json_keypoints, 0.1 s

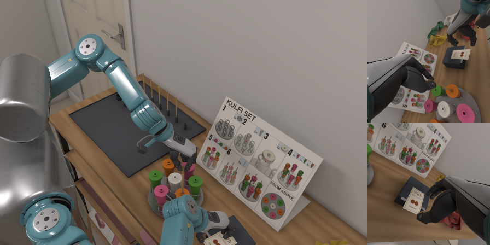R 444 -318 150, 0 0 -100, 98 -19 0, 55, tips 15 12 124, 21 82 125, 4 82 126. L 456 -120 243, 2 0 -100, -81 59 -1, 0, tips 15 -37 125, 17 -54 126, 6 -44 71. Base. Camera 99 -749 1083, 37 65 -67, 87 -49 1
{"right": {"points": [444.0, -318.5, 270.1, 407.2, -311.2, 150.1, 481.1, -325.4, 150.2], "thumb": [14.9, 11.9, 124.3], "index": [20.8, 81.9, 125.1], "middle": [4.0, 82.2, 125.7]}, "left": {"points": [454.4, -120.1, 362.6, 448.3, -113.9, 242.5, 464.5, -125.6, 242.8], "thumb": [15.1, -36.8, 124.6], "index": [16.6, -54.4, 126.2], "middle": [6.4, -43.8, 70.9]}, "base": [0.0, 0.0, 0.000]}

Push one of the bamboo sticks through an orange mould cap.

{"right": {"points": [444.2, -318.5, 270.0, 407.0, -311.1, 150.0, 481.5, -325.4, 150.1], "thumb": [15.1, 11.7, 124.3], "index": [20.7, 81.9, 125.1], "middle": [4.0, 82.1, 125.7]}, "left": {"points": [453.6, -119.5, 333.6, 447.5, -113.5, 213.5, 463.7, -125.1, 213.8], "thumb": [15.8, -39.9, 123.7], "index": [16.9, -51.7, 125.5], "middle": [6.4, -43.8, 70.7]}, "base": [0.1, 0.1, 0.000]}
